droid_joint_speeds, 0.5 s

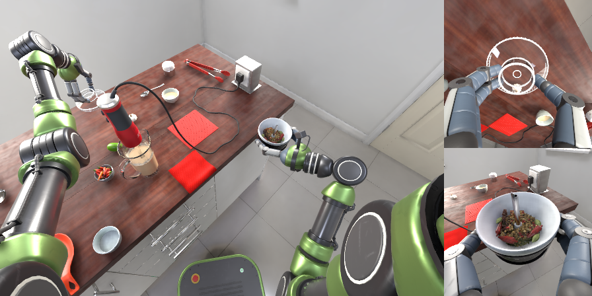R joints 34 -13 138 77 -99 47, 478 -241 157, 91 23 -35, 25 -97 0, 99, tips 0 -57 145, 12 59 147, -12 58 147. L joints 18 61 49 21 -75 149, 799 420 150, 0 0 -100, 97 -23 0, 47, tips 0 32 145, 12 -33 146, -12 -32 147. Torso joints 633. Base. Head -9 56. Camera 104 -10 696, 55 -8 -83, -15 -99 0

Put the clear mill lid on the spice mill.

[0.00, 0.00, 0.00, 0.00, 0.00, 0.00, 0.33, 0.000, 0.000, 0.000, 0.000, 0.000, 0.000, 0.000, 0.000, 0.000, 0.00, 0.00, 0.00, 0.00, 0.00, 0.00, 0.75, 0.000, 0.000, 0.000, 0.000, 0.000, 0.000, 0.000, 0.000, 0.000, 0.000, -0.001, 0.000, 0.002, 0.00, 0.00]
